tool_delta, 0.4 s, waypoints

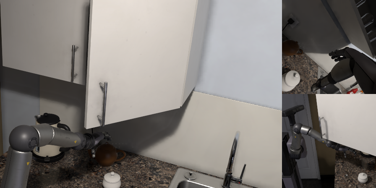R -89 901 1483, 28 87 40, 44 -49 75, 81, tips 13 -10 103, 18 89 104, 3 90 105, -11 90 102. Camera 2098, 4 39 92, 99 -10 0

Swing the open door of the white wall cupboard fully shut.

R386496440439501499500
